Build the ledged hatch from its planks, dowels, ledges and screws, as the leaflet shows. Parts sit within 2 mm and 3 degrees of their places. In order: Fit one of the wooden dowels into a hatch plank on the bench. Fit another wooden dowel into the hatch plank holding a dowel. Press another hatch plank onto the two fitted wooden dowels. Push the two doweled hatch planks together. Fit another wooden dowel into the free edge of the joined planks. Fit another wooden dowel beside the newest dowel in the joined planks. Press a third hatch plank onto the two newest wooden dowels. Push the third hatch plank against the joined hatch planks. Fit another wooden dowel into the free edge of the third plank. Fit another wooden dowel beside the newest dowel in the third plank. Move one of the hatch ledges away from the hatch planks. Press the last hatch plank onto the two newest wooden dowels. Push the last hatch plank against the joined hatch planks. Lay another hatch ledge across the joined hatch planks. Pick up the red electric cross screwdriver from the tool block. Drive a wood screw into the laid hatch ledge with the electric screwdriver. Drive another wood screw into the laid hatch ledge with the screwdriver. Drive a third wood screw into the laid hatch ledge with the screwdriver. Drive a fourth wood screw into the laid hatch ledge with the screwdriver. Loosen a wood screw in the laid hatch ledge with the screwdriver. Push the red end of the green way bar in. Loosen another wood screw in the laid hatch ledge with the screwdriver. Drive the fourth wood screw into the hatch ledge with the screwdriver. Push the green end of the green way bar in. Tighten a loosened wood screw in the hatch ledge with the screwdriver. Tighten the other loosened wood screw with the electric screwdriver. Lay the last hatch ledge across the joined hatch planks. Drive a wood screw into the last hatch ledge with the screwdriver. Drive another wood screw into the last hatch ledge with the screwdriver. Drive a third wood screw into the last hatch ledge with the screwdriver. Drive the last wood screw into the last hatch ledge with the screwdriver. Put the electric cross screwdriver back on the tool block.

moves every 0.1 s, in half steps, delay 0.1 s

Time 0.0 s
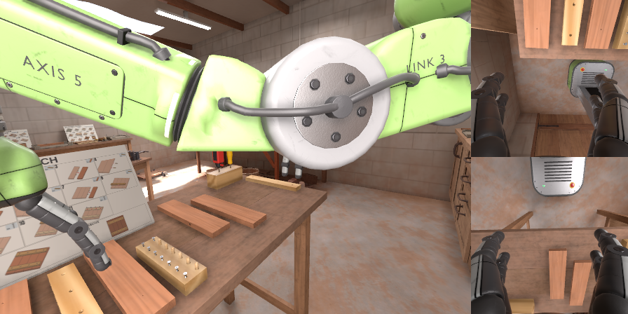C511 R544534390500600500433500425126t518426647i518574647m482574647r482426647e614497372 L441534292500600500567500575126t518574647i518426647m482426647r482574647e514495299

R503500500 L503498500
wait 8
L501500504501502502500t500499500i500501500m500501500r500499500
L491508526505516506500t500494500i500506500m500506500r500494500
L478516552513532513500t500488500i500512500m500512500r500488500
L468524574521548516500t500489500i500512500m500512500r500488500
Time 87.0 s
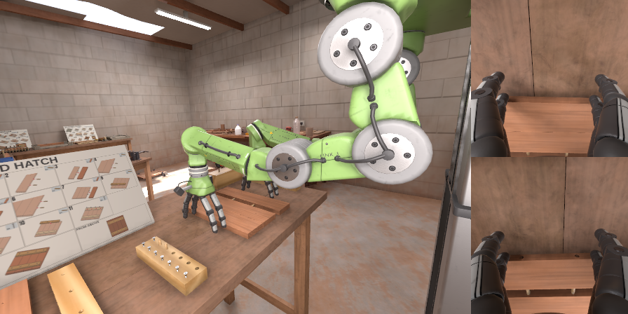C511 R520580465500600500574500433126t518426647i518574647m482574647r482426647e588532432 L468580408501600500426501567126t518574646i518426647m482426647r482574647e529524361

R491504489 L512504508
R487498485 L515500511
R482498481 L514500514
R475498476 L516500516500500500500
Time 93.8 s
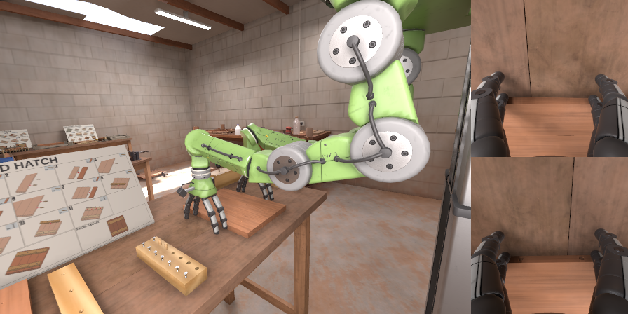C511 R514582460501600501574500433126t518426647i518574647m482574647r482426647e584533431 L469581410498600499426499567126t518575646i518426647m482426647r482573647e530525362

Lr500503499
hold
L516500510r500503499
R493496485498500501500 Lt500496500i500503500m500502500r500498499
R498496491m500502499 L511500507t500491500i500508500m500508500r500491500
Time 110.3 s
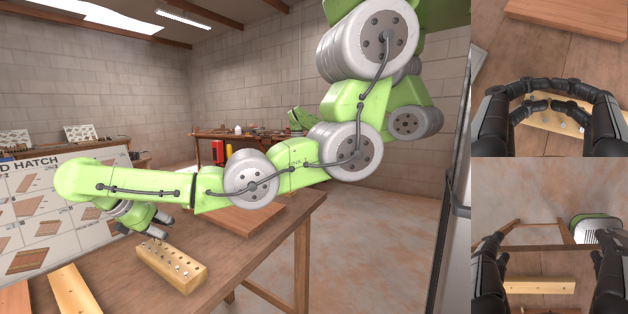C511 R572567503500600500574500433126t518426647i518574647m482574646r482426646e607524437 L446568379530577556588500453000t518507630i518494629m482491631r482509631e504524344

L541470536491504505500i500501500
L560482554488506507500
L575492568486506509500i500501499
L584498576484508508500m500504497
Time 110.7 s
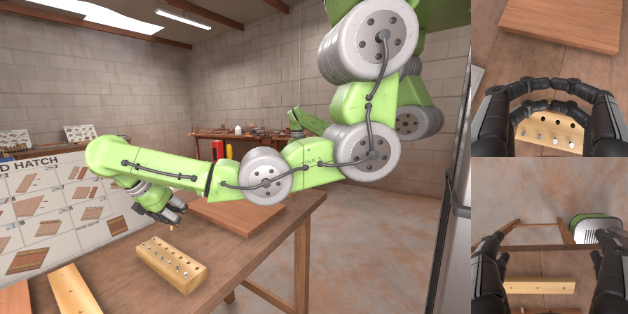C511 R572567503500600500574500433126t518426647i518574647m482574646r482426646e607524437 L455565387528582550587501450000t518507630i518494630m482491631r482509631e511525347

L585498577484508508500
L585500577484508508500
L584500576485506510500t500500499
L584500576485508510500
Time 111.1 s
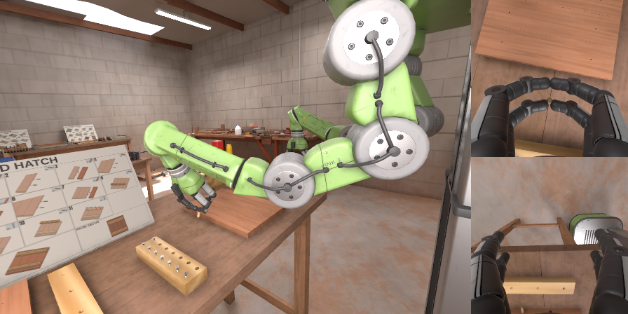C511 R572567503500600500574500433126t518426647i518574647m482574646r482426646e607524437 L473565405524590537584500446000t518507630i518494630m482491631r482509631e527531354

L585500575485508510500m500504498
L585500575485508510500t500498499i500503498m500505497r500495497
L584500576485506510500t500496498i500506497m500508495r500492495
L584500576485506510500i500506496m500509494r500491494
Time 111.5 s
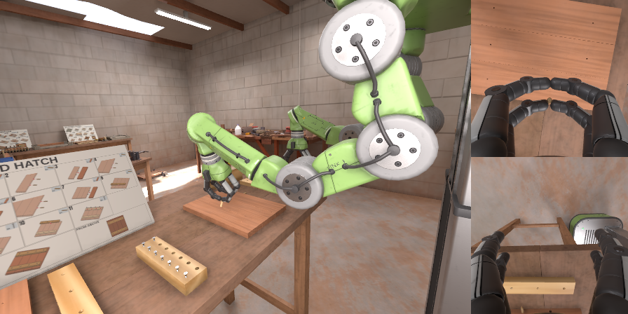C511 R572567503500600500574500433126t518426647i518574647m482574646r482426646e607524437 L490565420518595525581500441000t518507629i518494629m482491631r482509631e534534359

L584502576486508512500t500499500i500501500m500504498r500496498
L584500576486508512500t501500500
L584500576486508512500t500500499
L584500576486506512500t500500499
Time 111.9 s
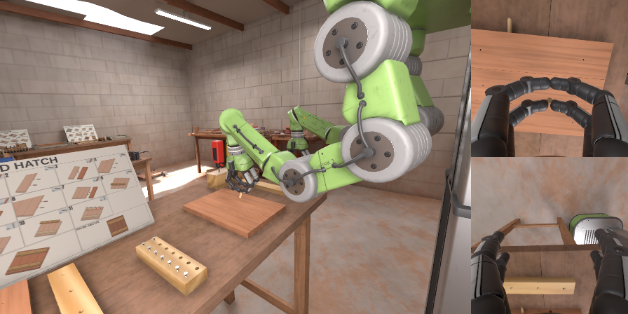C511 R572567503500600500574500433126t518426647i518574647m482574646r482426646e607524437 L505566434512598514578500438000t519507630i518494630m482491631r482509631e537534365

L585500575487506513500
L582506570487506513500t500499500
L574516564489506512500
L555532548491506508500
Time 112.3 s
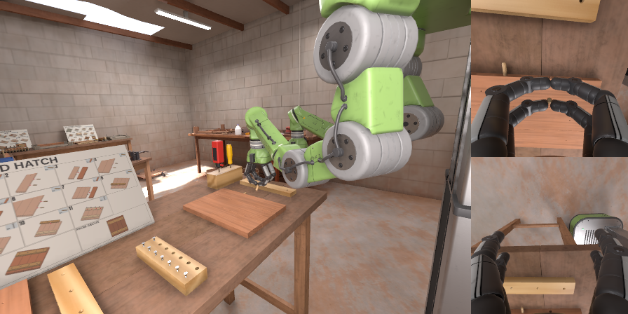C511 R572567503500600500574500433126t518426647i518574647m482574646r482426646e607524437 L523568451502600502575500434000t519508630i518494630m482491631r482509631e542531380

L530548527
L513556513
L507556505
L507546505503500500500
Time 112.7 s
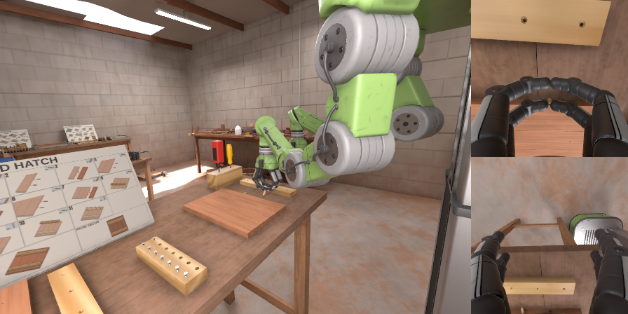C511 R572567503500600500574500433126t518426647i518574647m482574646r482426646e607524437 L528579456500600499574499433000t519508630i518494630m482491631r482509631e544536383

L508534506
L510524509
L510522509
L508516506
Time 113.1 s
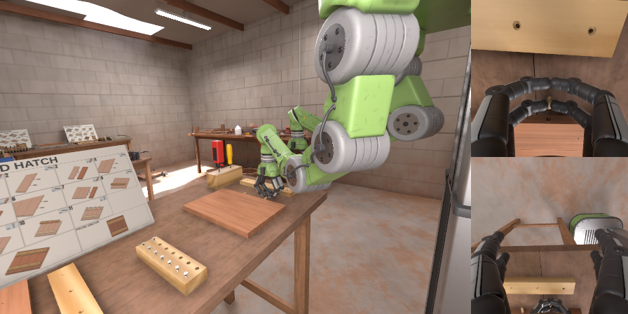C511 R572567503500600500574500433126t518426647i518574647m482574646r482426646e607524437 L530584458500600500574500433000t519508630i518494630m482491631r482509631e544538384

hold
hold
hold
hold
L495494491
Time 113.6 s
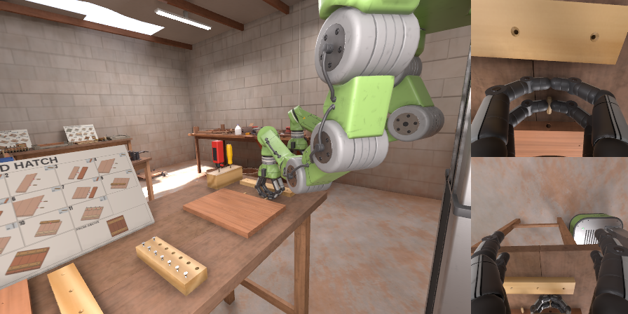C511 R572567503500600500574500433126t518426647i518574647m482574646r482426646e607524437 L530586459500600500574500433000t519508630i518494630m482491631r482509631e544538384

L489490483
L485490482
L486496483
L488498486
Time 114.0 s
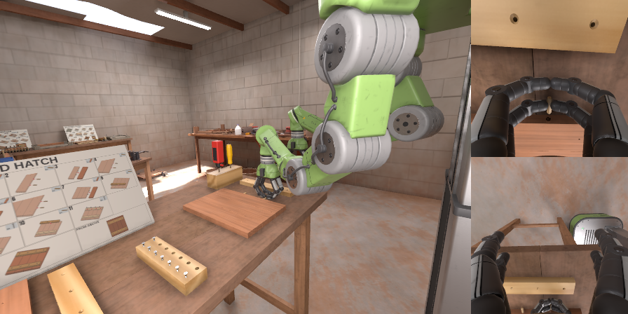C511 R572567503500600500574500433126t518426647i518574647m482574646r482426646e607524437 L528584456500600500574500433000t519508630i518494630m482491631r482509631e544539382

L491498489
L494498492
L495498491
L495500491
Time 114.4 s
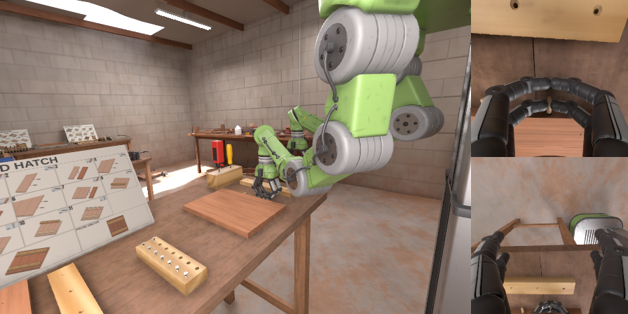C511 R572567503500600500574500433126t518426647i518574647m482574646r482426646e607524437 L526584454500600500574500433000t519508630i518494630m482491631r482509631e543539381

L496500493
hold
hold
Rt500503500i500497500m500496500r500504500 L499498496i500501499
Rt500509500i500492500m500491500r500510500 L499496496t500502500i500498500m500501499r500499499
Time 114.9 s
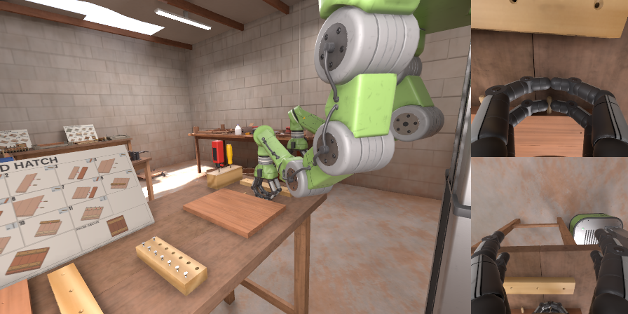C511 R572567503500600500574500433126t518426647i518574647m482574646r482427646e607524437 L526584454500600500574500433000t519508630i518494630m482491631r482509631e543539380

Rt500512500i500488500m500487500r500513500 Lt500506500i500493500m500496499r500504499
R497498497500498500500t500510500i500489500m500488500r500512500 L500492497t500509501i500490501m500493499r500507499
R489496493500488500500t500507500i500489500m500488500r500512500 L499472496i500491501m500493500r500507500
R477496488500476500500t500506500i500489500m500488500r500513500 L495454491
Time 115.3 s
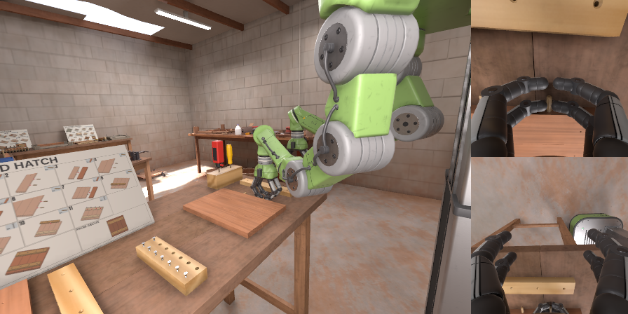C511 R572567503500600500575500434106t518439647i518561647m482559647r482441646e607523437 L526583453500600500574500433012t519515631i518487630m482487630r482514630e543538380

R463496481500460500500t500505500i500489500m500488500r500512500 L484450474t500501500
R451496476500448500500t500506500i500489500m500488500r500512500 L473460455
R440494472500438500500t500507500i500489500m500488500r500511500 L461470431
R435492468501432502500t500509500i500489500m500495500r500505500e477500504 L453478419
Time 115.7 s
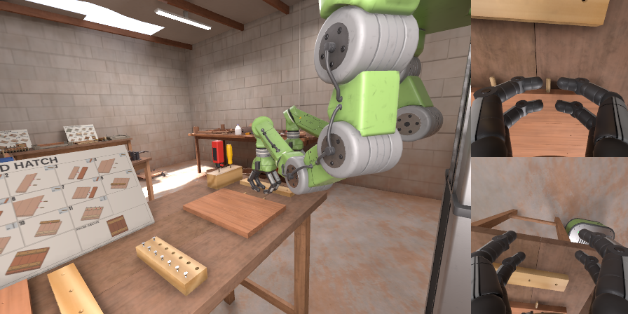C511 R563567500500600500591500460085t518446647i518547647m482545647r482456646e604521437 L522574447500600501574501433018t519517631i518483631m482484631r482516630e542536375

R432492468501430502500t500509500i500496500m500495500r500504500 L457484426
R432494468500430500500t500509500i500496500 L467490444
R433494470500428500500t500498500m500498500 L482494468
R434494471500428503500t500508499i500483497m500484498r500516498
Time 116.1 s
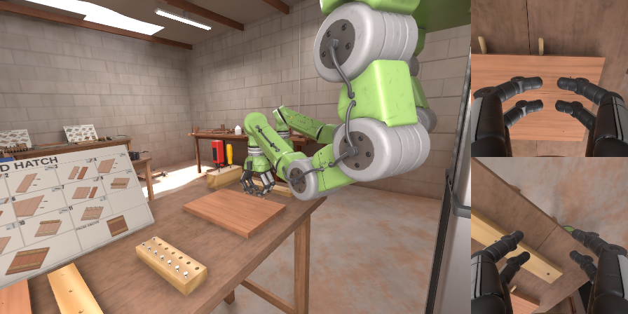C511 R549566493501600500600499509067t518457647i518540647m482539647r482461646e598520438 L514571434500600501574501433018t519517631i518483631m482484631r482516630e542535366

R434494471500430503500t500502500i500499500m500499500r500501500
R437494472498434501500t500504499
R448494475498446501500t500501500i500507501m500507501
R459496479501458502500t500502500 L500500497
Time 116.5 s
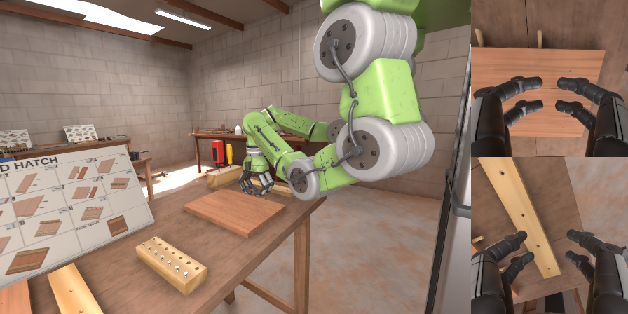C511 R537565488501600500586499551059t518460647i518535647m482535646r482465646e594517438 L514571434500600500574500433018t519517631i518483631m482484631r482516630e542535367

R472496485501468502500
R480496488500476503500
R489496493
R497500497500496500500
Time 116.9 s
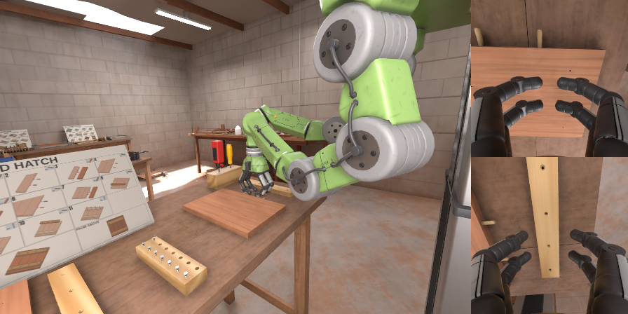C511 R530564485500600500570500572060t518462647i518538647m482538647r482462646e590516439 L514571433500600500574500433018t519517631i518483631m482484631r482516630e542535366

hold
hold
hold
hold
R503522497
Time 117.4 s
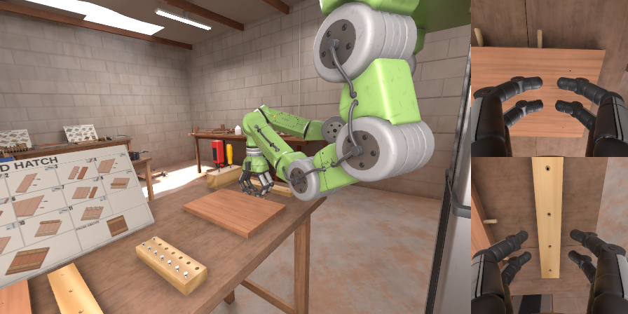C511 R530565485500600500570500572060t518462647i518538647m482538647r482462646e590516439 L514571433500600500574500433018t519517631i518483631m482484631r482516630e542535366

R503546497
R503560497
R502558499
R503552497
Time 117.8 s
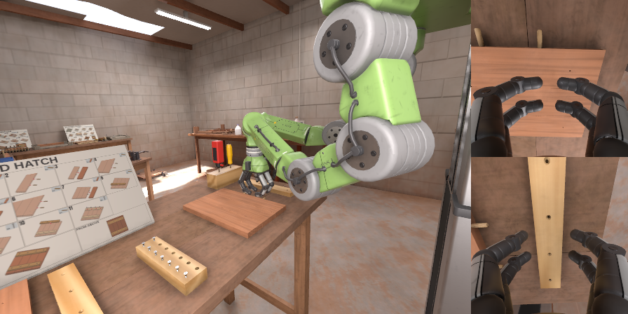C511 R530575485501600500570500572060t518462647i518538647m482538647r482462646e591521438 L514571434500600500574500433018t519517631i518483631m482484631r482516630e542535366

R503542497501500502500
R500524497
hold
hold
